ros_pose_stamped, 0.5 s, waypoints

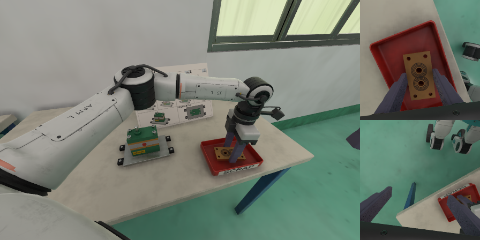R 400 -259 273, 0 1 -100, 0 100 1, 128. L 498 -28 32, 0 0 -100, -92 -40 0, 58. Base. Head 24 38. Camera 149 35 427, 72 32 -62, 40 -92 0
right_pose: {position: {x: 0.4001, y: -0.2591, z: 0.2725}, orientation: {x: 0.000, y: -1.000, z: -0.004, w: 0.002}}
right_gripper: {position: 0.1280}
left_pose: {position: {x: 0.4982, y: -0.0276, z: 0.0323}, orientation: {x: -0.837, y: 0.547, z: -0.001, w: 0.001}}
left_gripper: {position: 0.0578}
base: {forward: 0.0000, left: 0.0000, turn_left: 0.000}
head: {pan: 0.414, tilt: 0.668}

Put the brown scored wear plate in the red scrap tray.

right_pose: {position: {x: 0.3997, y: -0.2590, z: 0.2727}, orientation: {x: 0.000, y: -1.000, z: -0.004, w: 0.002}}
left_pose: {position: {x: 0.4973, y: -0.0278, z: 0.0158}, orientation: {x: -0.837, y: 0.547, z: 0.000, w: -0.002}}
left_gripper: {position: 0.0738}
base: {forward: -0.0002, left: 0.0000, turn_left: 0.000}
head: {pan: 0.412, tilt: 0.667}
